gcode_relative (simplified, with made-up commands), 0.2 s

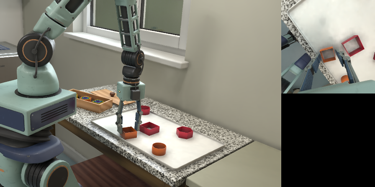R 303 -199 44, 0 0 -100, 81 -58 0, 62. Base. Camera -702 -750 557, 85 43 -31, 47 -88 6

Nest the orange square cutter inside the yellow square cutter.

G91 G1 X0.0 Y0.0 Z0.0 A0.0 B0.0 C0.0 S48.5
